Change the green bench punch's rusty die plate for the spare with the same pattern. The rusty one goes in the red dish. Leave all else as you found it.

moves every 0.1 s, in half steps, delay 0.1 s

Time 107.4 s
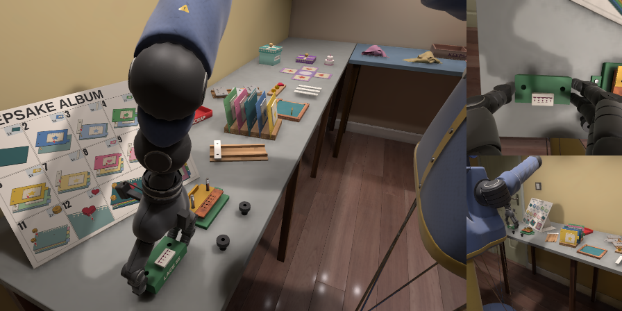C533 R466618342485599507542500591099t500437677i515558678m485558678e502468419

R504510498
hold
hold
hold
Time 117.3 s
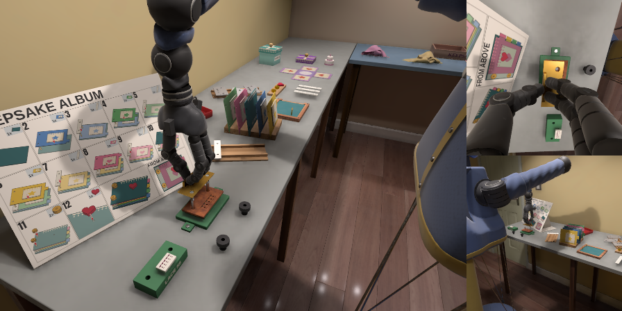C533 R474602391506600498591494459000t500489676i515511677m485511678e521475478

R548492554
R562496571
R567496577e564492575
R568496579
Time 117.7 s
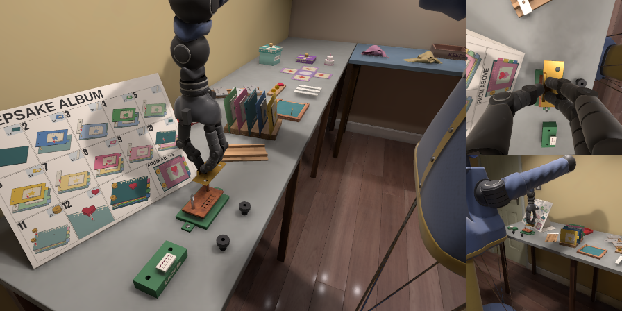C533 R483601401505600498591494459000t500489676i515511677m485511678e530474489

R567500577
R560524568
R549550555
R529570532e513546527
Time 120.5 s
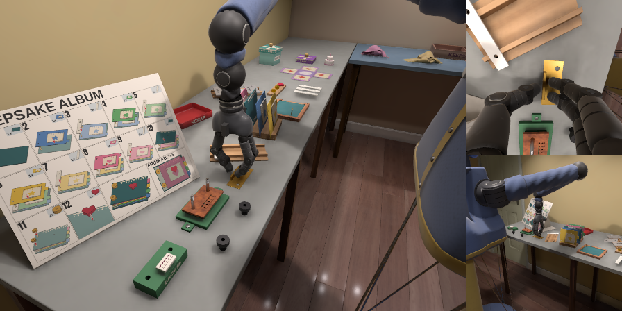C533 R500619422505600498591494459013t500481676i515517678m485517678e544485508

R491416475501500515500m500515500e517444498
R479424452502500517500t500492500
R467454427503500514500
R458482411502500508500
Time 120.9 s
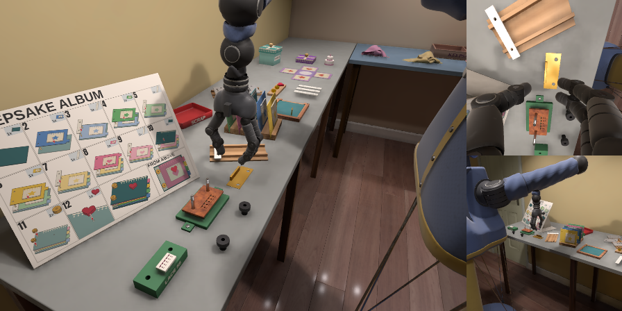C533 R498604418495600499591504459049t500463676i515535678m485534678e546475506

R453498405e426500424
R451498406500500496500e429500420
R456498412500500491500e433504420
R463498424501500490500
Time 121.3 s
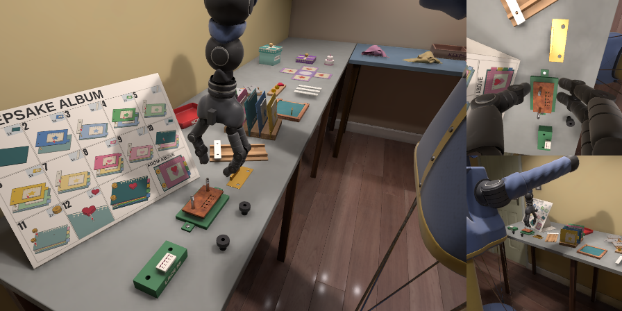C533 R488602399493600500591506459050t500463677i515536678m485536678e531473490

R475498445501500493500
R484498463499500494500
R493498483
hold
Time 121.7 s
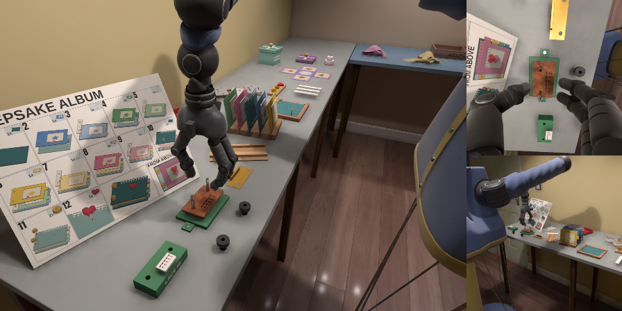C533 R483602388499600500591501459050t500463677i515536678m485536678e522474478

hold
hold
hold
R501508497
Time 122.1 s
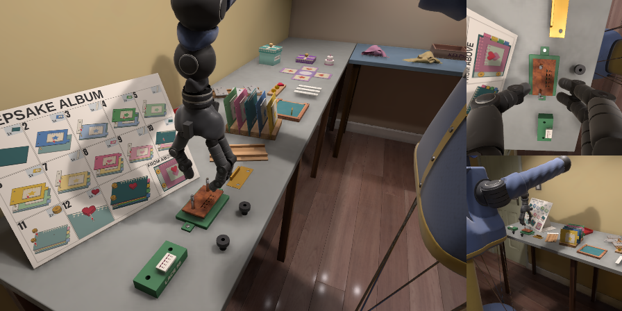C533 R482602387500600500591500459050t500463677i515536678m485536678e521474478

R501522497
R500538500
R500546500
R501544497
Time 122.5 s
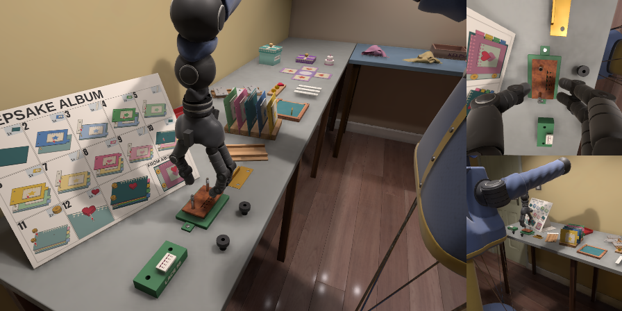C533 R482606387500600500591500459050t500463677i515536678m485536678e520478478

R501536497e492524498
R501526497
R501514497
R503506496
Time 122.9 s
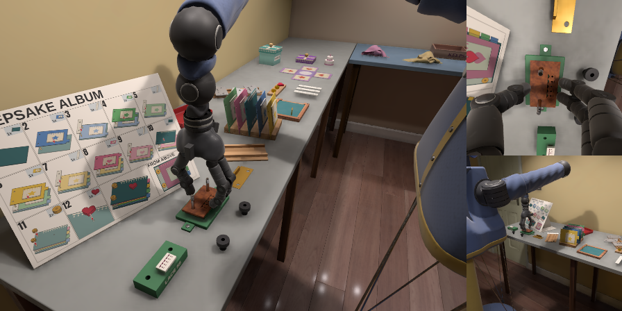C533 R482615387500600500591500459050t500463677i515536678m485536678e518483477

hold
hold
hold
Rt500508500i500492500m500491500
Rt500512500i500488500m500488500
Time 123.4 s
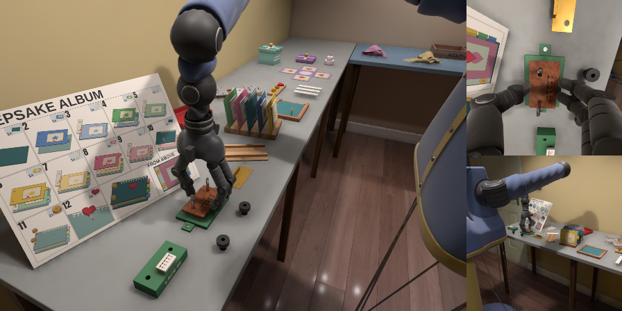C533 R482616387500600500591500459050t500463677i515536678m485536678e518483477

Rt500512500i500488500m500488500
Rt500504500i500497500m500498500
Rt500509496i500493497m500492497
Rt500521491i500485494m500483493
Rt500529486i500478491m500476490
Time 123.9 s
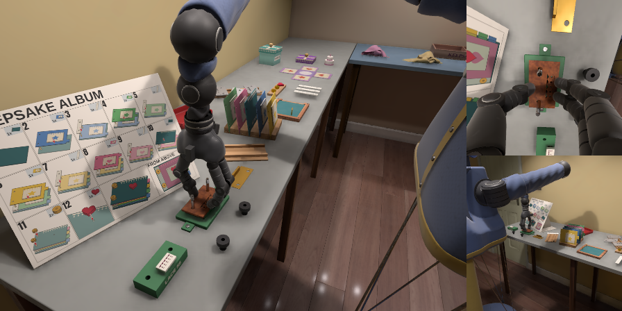C533 R482616387500600500591500459035t500471677i515528678m485528678e518483477

Rt500529487m500476491
R501494497
R501488497
R501478497
R501466497
R499458498
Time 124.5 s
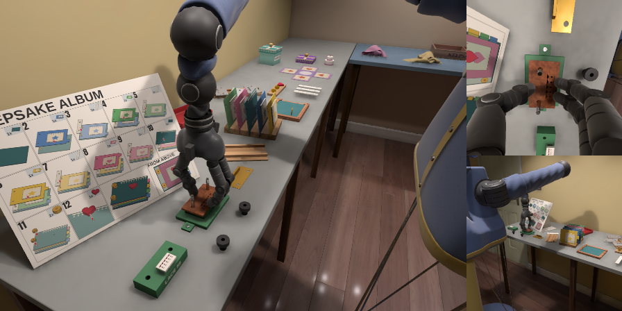C533 R482615387500600500591500459034t500472676i515528678m485528678e519482477

R500454500
R502458499
R501462497
R501474497
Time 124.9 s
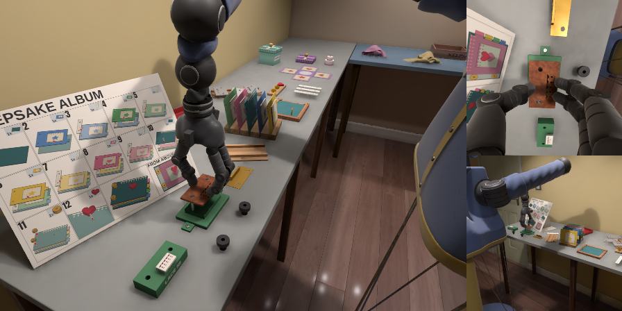C533 R482607387500600500591500459034t500472676i515529678m485529679e520477478

R501486497
hold
hold
hold
R501486497501506502500
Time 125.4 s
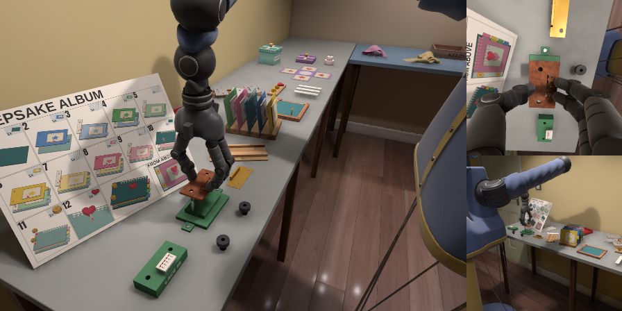C533 R482603387500600500591500459034t500472676i515529678m485529678e521475478

R501472497502514504500e507482501
R502446499503528505500e514468504
R504424503502544508500e522460511
R507412521501564511500e536456528
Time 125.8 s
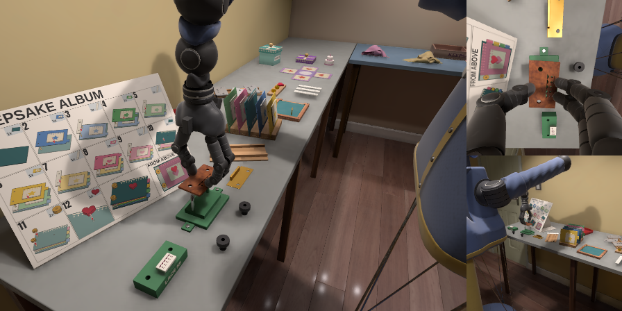C533 R482598387498600501586502449034t500472676i515529678m485529678e523472478

R514420542500576512500e550452541
R520440574499580514500e569436551
R525466596499578514500e578452567
R529484612496578514500e584488586
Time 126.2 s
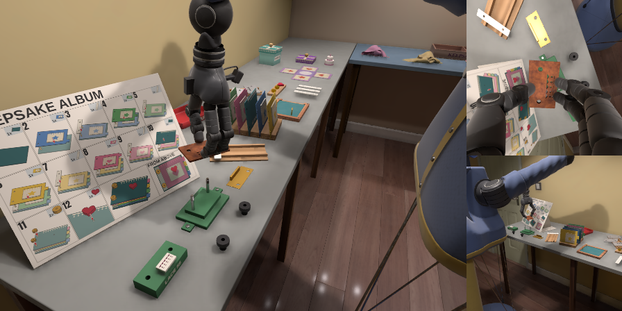C533 R484582396490599503550508414034t500472676i515529678m485529678e533460486

R530494621494578515500e590508597
R528498626493578515500e602486586
R528498626491578516500e608484580
R522494623490578515500e607508583
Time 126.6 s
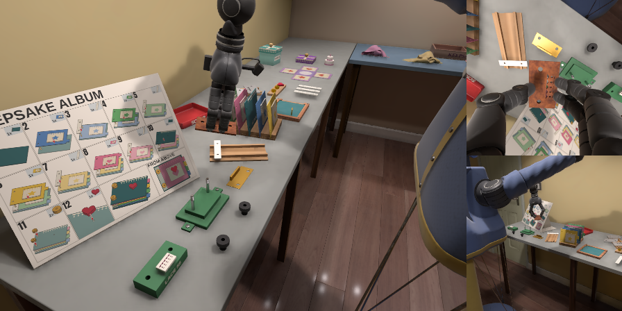C533 R490581422482598506495506400034t500472676i515529678m485528678e552457504

R514494625488580516500e606530586
R501496627487580514500e602536579
R494498626486580512500e593538565
R485498627483582511500e585540556
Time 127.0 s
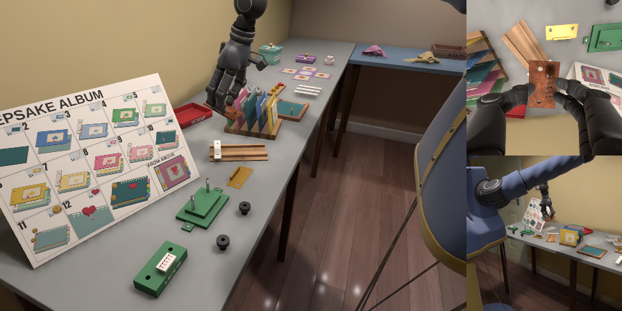C533 R493580449476597509442493419034t500472676i515529678m485528678e574460520

R477496624483580511500e576538547
R469494622485578510500e559534536
R460496622484578509500e542534527
R452494617483578507500e524530519
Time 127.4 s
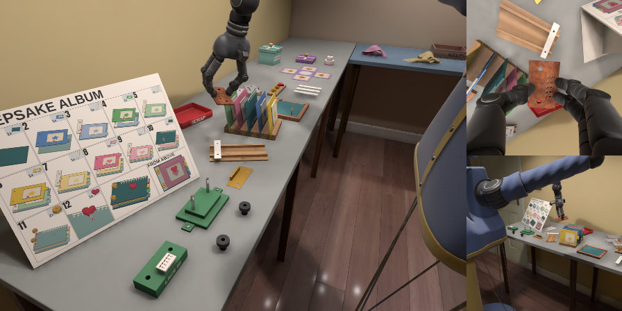C533 R488581476475596511408480467034t500472676i515529678m485528678e590468530

R447494616483578507500e508528511
R445494612485574506500e497524506
R444494610487574505500e488522502
R451494598489566506500e484518500
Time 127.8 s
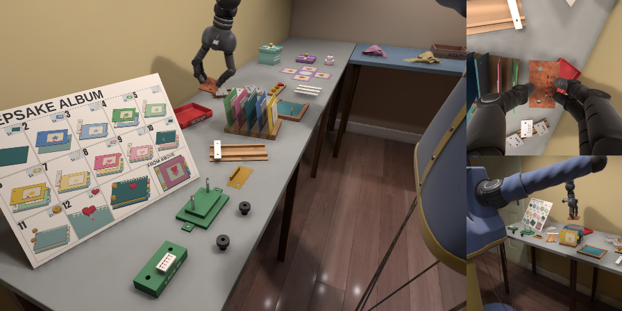C533 R478581501478597512406476523034t500472676i515529678m485528678e593473533

R459496579491554505500e481518499
R474494553496536505500e486514499
R483494532497524504500e490510499
R492494511
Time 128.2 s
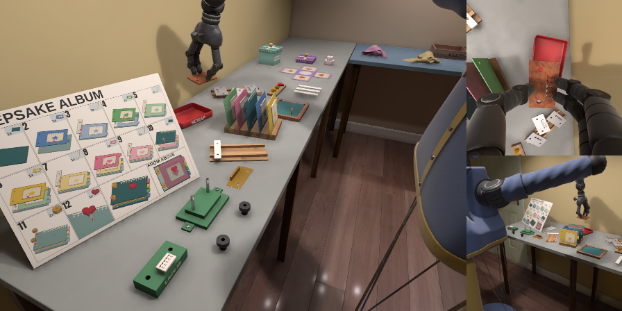C533 R470581520480597512424477560034t500472676i515529678m485528678e590475532

hold
R500494496503500501500
hold
hold
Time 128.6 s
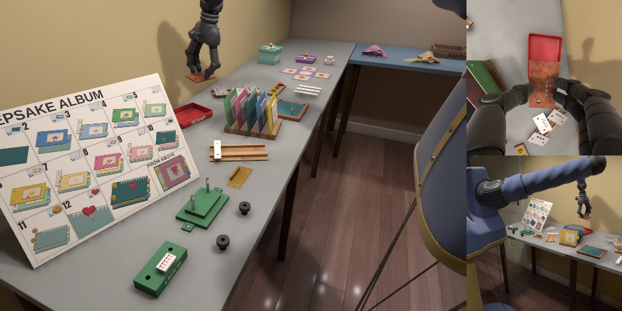C533 R468581521480597513427476564034t500472676i515529678m485528678e589475532

hold
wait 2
R502494495
hold
hold
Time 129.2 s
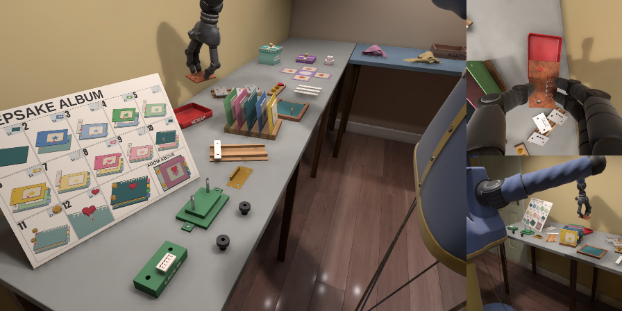C533 R468580521480597513427476564034t500472676i515529678m485528678e589475532

hold
R493502495496500497500
R483510493494500494500
R465524490492500486500
R451538486489502481500
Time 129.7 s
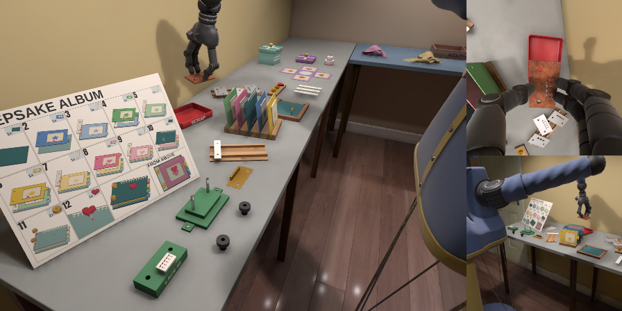C533 R467582521482598511426479564034t500472676i515529678m485528678e586476531

R445554482487502480500
R449566487488500482500e392540452
R465570490492500486500e417542461
R482568492496500493500e444546476
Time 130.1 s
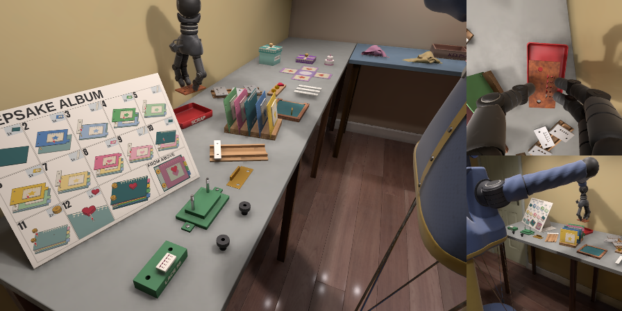C533 R456594518496600502425496566034t500472676i515529678m485528678e565481522

R494568494498500496500e466548489
R499564498e479546495
R501564497e485542497
R501558497e487538498
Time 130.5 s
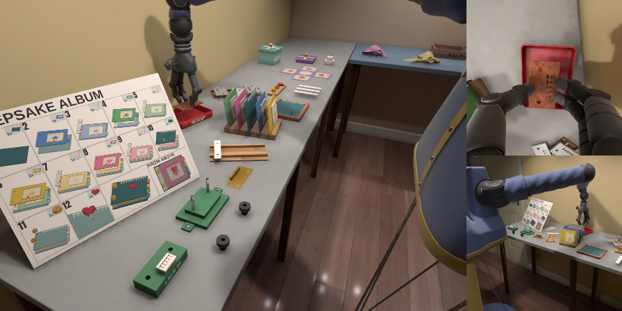C533 R454609518501600500425501566034t500472676i515529678m485528678e557490519

R501540497
R503522496
R503510496
R501506497
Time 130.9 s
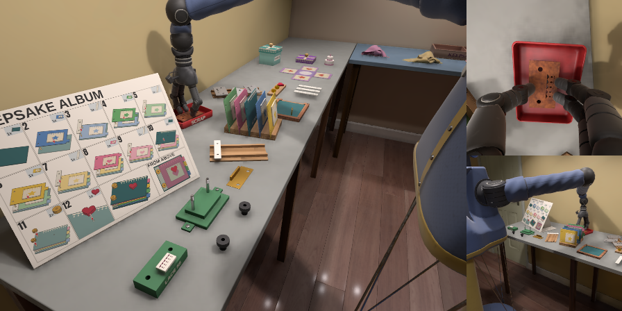C533 R454619518501600500425500566034t500472676i515529678m485528678e556495519

R501502497
R501498497
hold
hold
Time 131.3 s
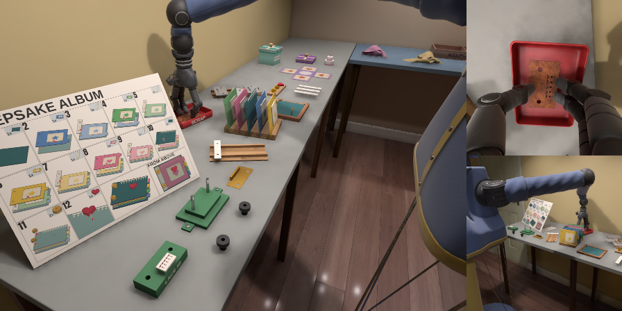C533 R454620518500600500425500566034t500472676i515529678m485528678e556496519

hold
R501496497i500478492
Rt500521492i500484495m500482494
Rt500507497i500495498m500494497
Rt500496500i500503500m500503499
Rt500495500i500504500m500504500
Rt500494500m500505500
Rt500497500m500503500
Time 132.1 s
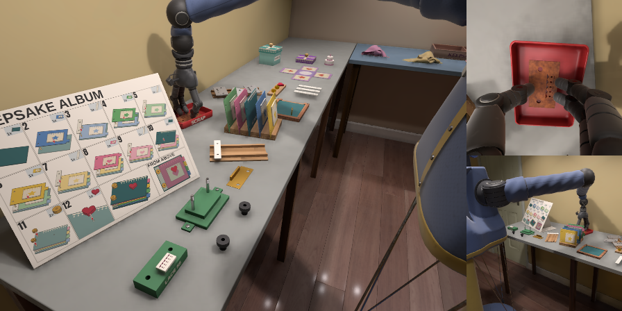C533 R454620518500600500425500566036t500470676i515529678m485529677e556496519

Ri500501500m500501500
R501496497
R501486497
R503470496
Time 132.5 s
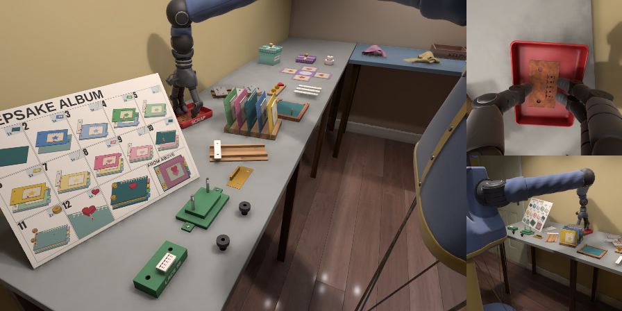C533 R454620518500600500425500566044t500466676i515532678m485533678e556496519

R504448498501498502500
R504432500505496504500e516466505
R513418511511490512500e542452518
R525414525518484515500e566448530
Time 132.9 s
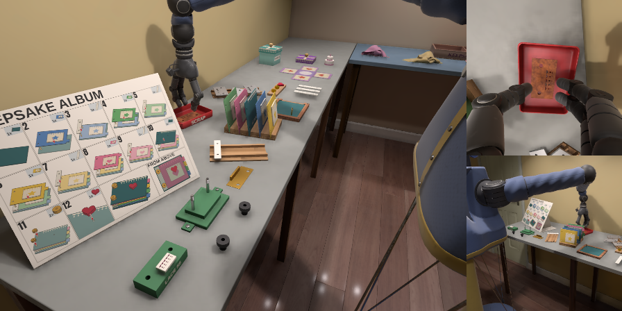C533 R454610518498600502423497564044t500466676i515532678m485533678e559491520

R545436548519482517500e587464542
R558466569519484517500e597486547
R566488583517484514500e598500546
R566494583516484509500e593506540
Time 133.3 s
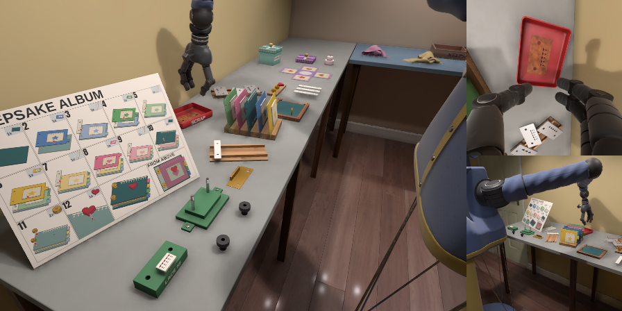C533 R463599530484598515418479553044t500466676i515532678m485533678e577482529

R565498581515486506500e582510533
R566496578511486503500
R567496580508486498500e575532529
R565496581509486495500e564534524
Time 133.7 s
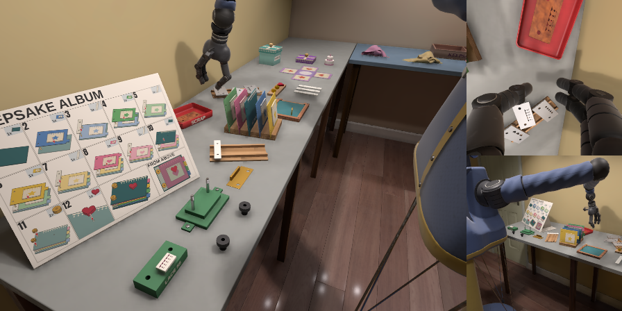C533 R477599547479595521413472541044t500466676i515532678m485533678e596483536

R563498582507486492500e547518515
R563498582505488488500
R563494582500488484500
R561496578499486482500
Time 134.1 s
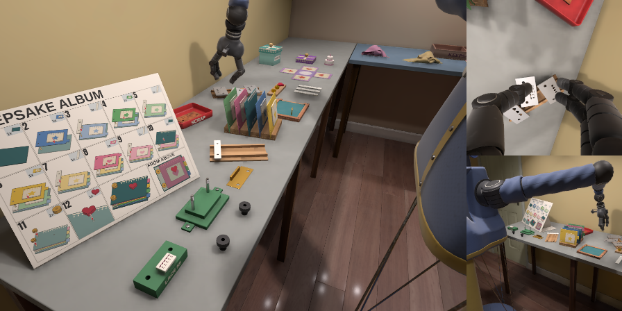C533 R489599563482596523409475532044t500466676i515532678m485533678e608487540

R555508572498486480500e490502499
R544520560497488481500e472502495
R526522536499492485500
R512520514500496491500
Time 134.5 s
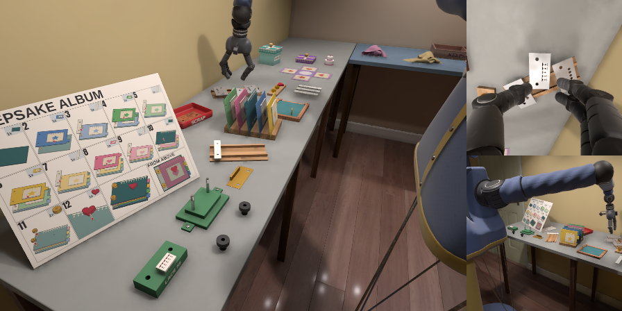C533 R501602580494598519403489523044t500466676i515532678m485533678e609487540

R504512500502498495500
hold
hold
hold
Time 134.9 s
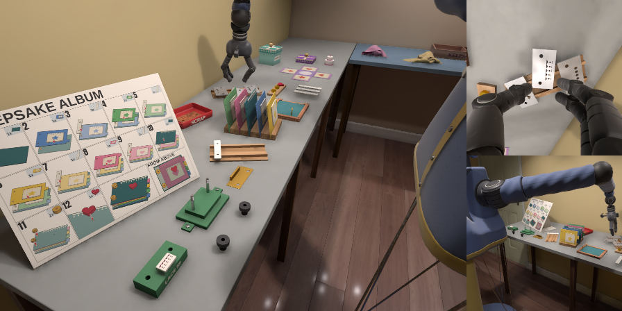C533 R502605581497598519403493521044t500466676i515532678m485533678e606487540

hold
R499506498
R498518501
R499536503
R501544502503500501500
